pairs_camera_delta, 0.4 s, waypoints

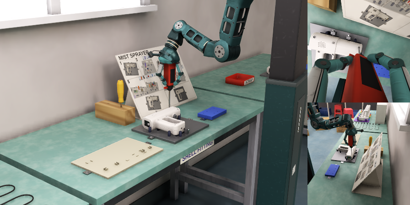R 69 -94 1912, 1 95 32, 81 -20 55, 38, tips 0 -22 150, 26 15 152, -25 15 152. Base. Camera 674, 0 -95 -30

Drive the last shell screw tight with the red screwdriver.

position x=+0 y=-6 z=-2 rotation rx=-0.1 ry=-2.6 rz=-0.9 grip=-15 thumb thumb_x=+0 thumb_y=+24 thumb_z=-13 index index_x=-37 index_y=-21 index_z=-23 middle middle_x=+37 middle_y=-21 middle_z=-24
